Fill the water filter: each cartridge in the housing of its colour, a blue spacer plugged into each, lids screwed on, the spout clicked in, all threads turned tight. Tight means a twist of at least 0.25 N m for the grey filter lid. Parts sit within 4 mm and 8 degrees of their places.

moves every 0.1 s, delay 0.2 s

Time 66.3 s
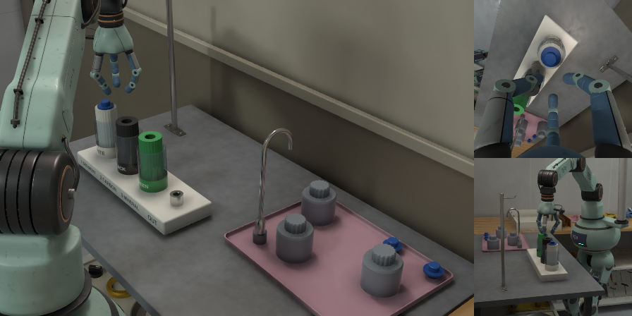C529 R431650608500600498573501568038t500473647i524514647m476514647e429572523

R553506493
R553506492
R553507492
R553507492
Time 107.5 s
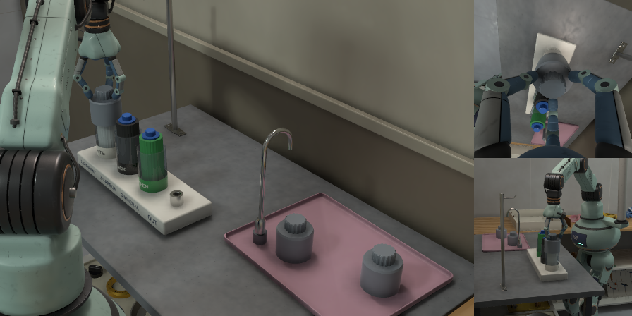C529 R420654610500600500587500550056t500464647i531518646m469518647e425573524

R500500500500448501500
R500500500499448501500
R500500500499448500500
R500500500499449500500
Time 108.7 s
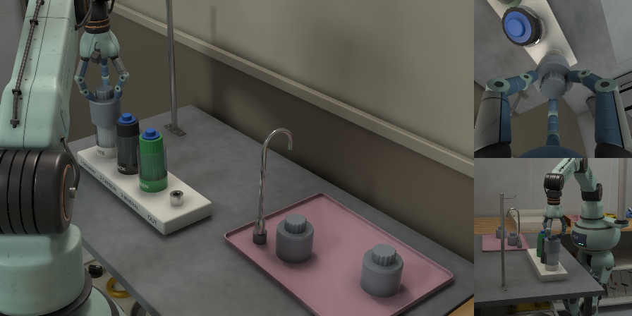C529 R420654610500600500409500541056t500464647i531518646m469518647e425574524

R500500500500448500500
R500500500499448500500
R500501500499449500500
R500500500500449501500t500505500i496497500m504497500
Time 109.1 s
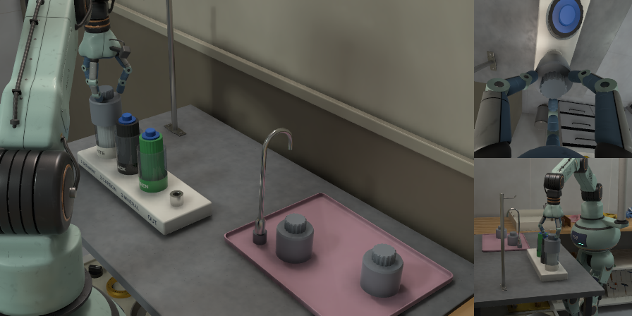C529 R420654609500600500410500457056t500464647i531518646m469518647e425573524

R500499500500448501500
R500500500499452500500t500505500i496498500m504497500
R500501500499471500500t500505500i496498500m505498500
R500500500500491500500t500505500i496498500m505498500
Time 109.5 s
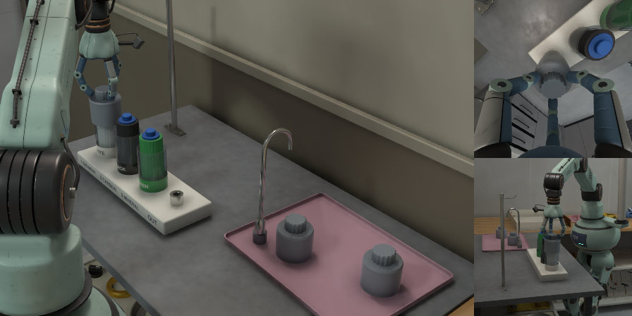C529 R420654610500600500464500407048t500469647i528516646m472516647e426573524

R500499500501501500500t500505500i496498500m505498500
R500500500500506500500t500500499i496498500m500500499
R500500500500523500500t500507498i493496498m508495497
R500500500500542500500t500519492i478488489m523486488
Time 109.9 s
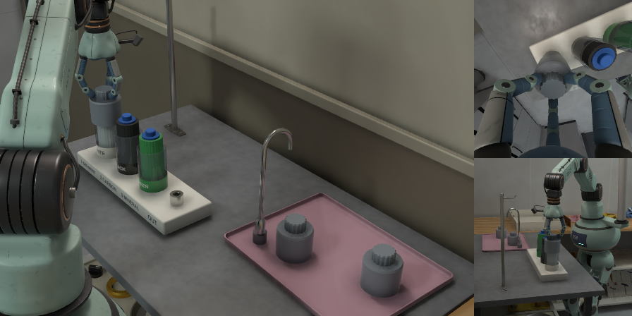C529 R420654610500600500478500402041t500472647i525514647m475515647e425573524

R500500500501550500500t500525489i471485484m529482484
R500500500501551499500t500523489
R500500500501552499500i472486484m527482484
R500500500500552500500
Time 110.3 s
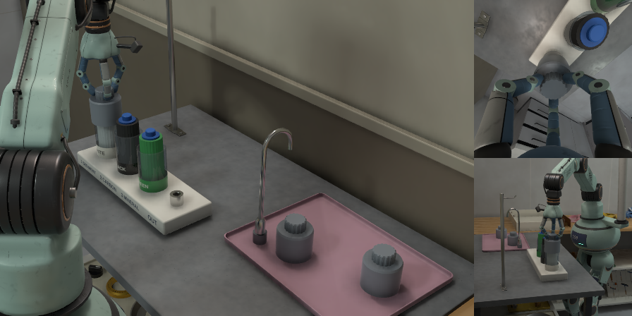C529 R420654610500600500427500432037t500474646i524512646m477514646e426574524

R500500500500552500500t500524489i470486483m528481483
R500500500501552499500t500523489i471487484m527482484
R499500500501552499500i470486483m528481483
R499500500501552500500t500526486i467484479m531479479
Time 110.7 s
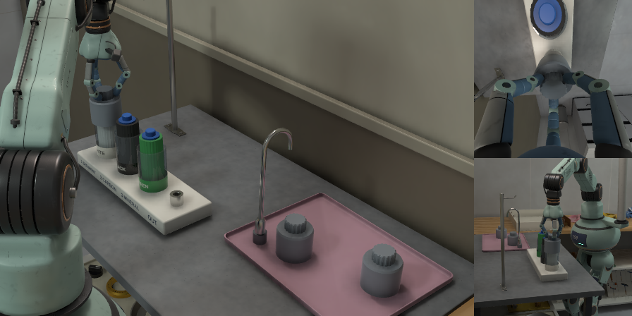C529 R420654610500600500400500502037t500474646i524512646m477514646e426574524

R500500501500553500500t500529484i464483476m534478476
R500500501500551500500t500531483i463482474m536477474
R500500501501552499500
R500500501501551499500
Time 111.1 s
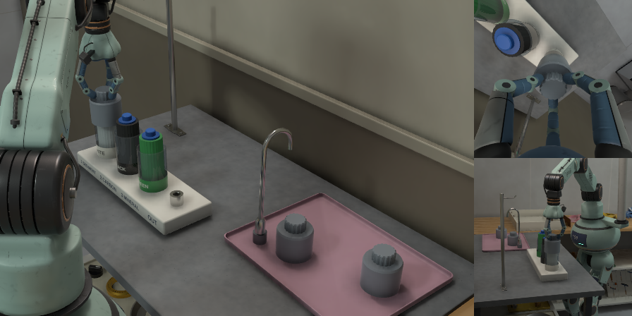C529 R420655609500600500430500572037t500475646i523512646m477514646e426574524

R500500501501552500500
R500500501501552500500
R501500501500552500500
R501500501500552499500
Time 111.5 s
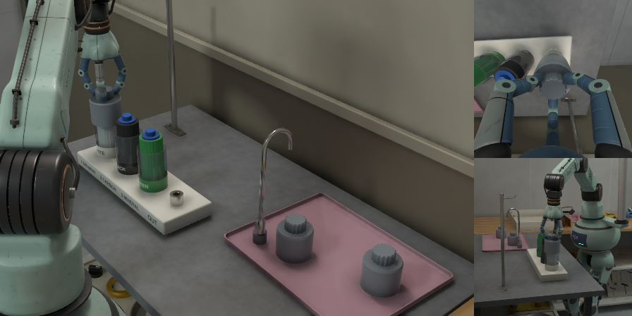C529 R420655609500600500489500599037t500475646i523512645m477513646e425574524

R501500501501551499500
R501500501501552499500
R501500501501552500500
R501500500501552500500
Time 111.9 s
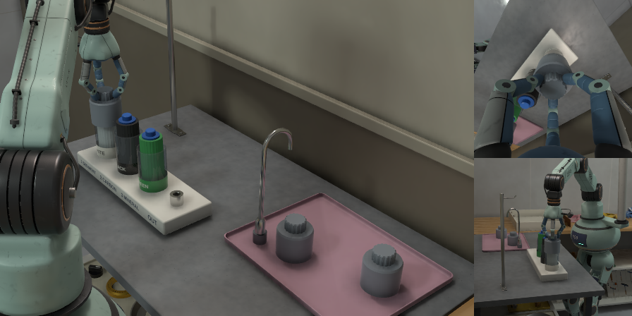C529 R420655609500600500569500572036t500475646i523513645m477513646e425574524

R501500500501552499500
R501500500500552499500
R501500500500552499500i463483475
R501500500501551499500t500525487i468486481m531480480
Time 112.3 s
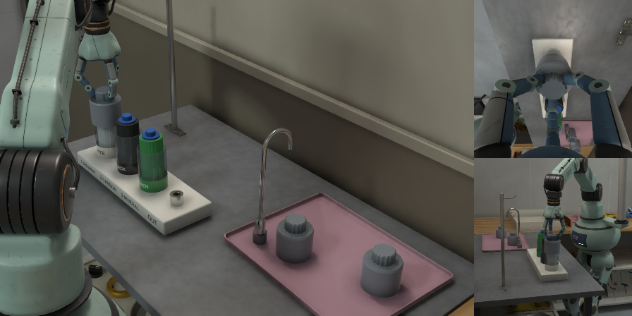C529 R420655610500600500600500503036t500475646i523513645m477513646e425574524

R501500500501551499500t500524488i469486482m530481481
R501500499500551499500t500527486i466484479m534479477
R501500499500552499500t500522490i472487485m528483484
R500500499501549499500t500525488i469486482m531481481
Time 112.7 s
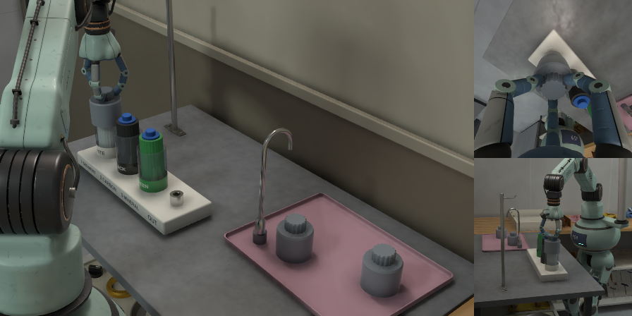C529 R420655610500600500574500433037t500475646i523513646m476513646e426574524

R500500499501530500500t500527486i466484479m534479477
R500500499500511500500t500530483i463482474m537478473
hold
Ri463482475
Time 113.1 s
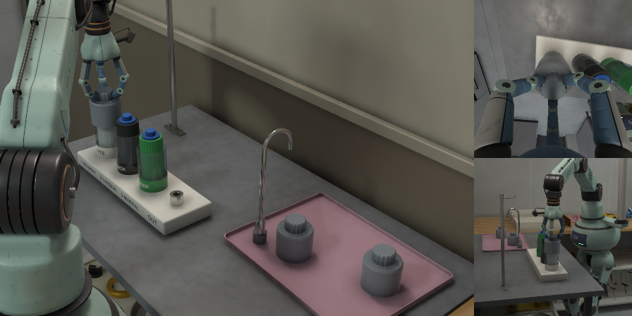C529 R420655610499600500528501404037t500475646i523513646m476513646e426574524

Rt500523489i471486483m530482482
R500500499500498500500t500508497i489495496m511493496
Rt500499500i501500500m499500500
R500499499500497499500t500497500i503501500m498502500
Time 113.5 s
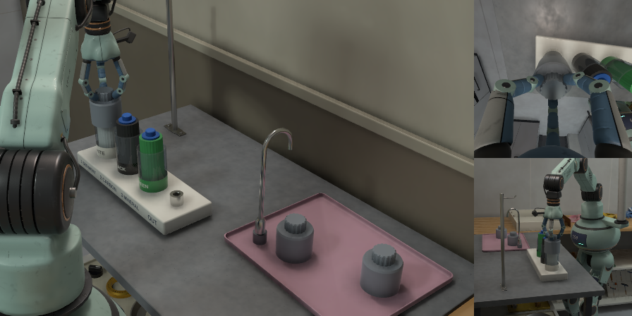C529 R420655610500600500527500404037t500475646i523513646m476514646e426574524

R500499499500497499500t500496500i504502500m497503500
R500500499500497500500t500492500i507504500m494505500
R500500500500494500500t500492500
R500500500499476500500t500495500i504502500m497502500
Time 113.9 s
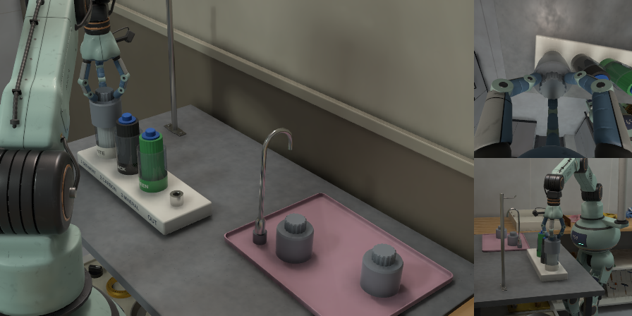C529 R420655609500600500531500405045t500470646i526515646m473515647e425573524

R500500500499458500500
R500500500499450501500
R500500500500448501500
R500500500500448500500
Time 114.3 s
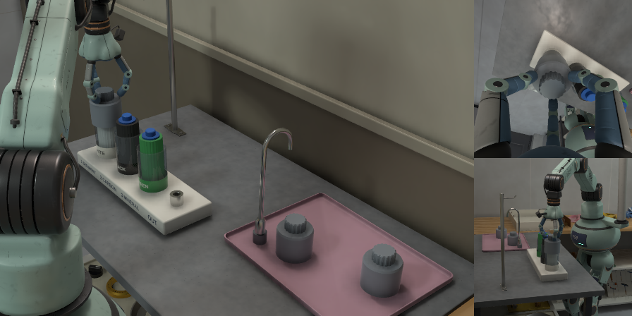C529 R420655609500600500568500427056t500464646i531518646m469518647e425574524

R500499500499447500500
R500500500499447500500
R500501500499448501500
R500500500499447501500
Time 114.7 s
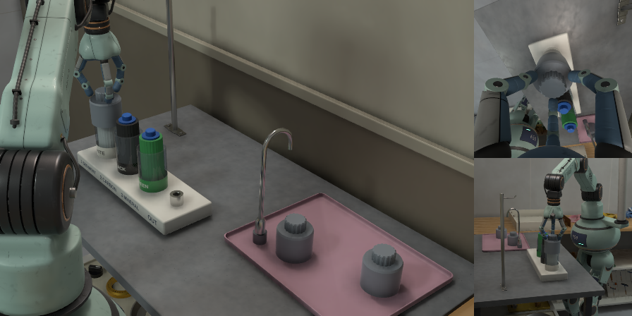C529 R420655609500600500600500496056t500464646i531518646m469518647e425574524

R500500500500448501500
R500500500500447500500
R500500500499448500500
R500500500499447500500
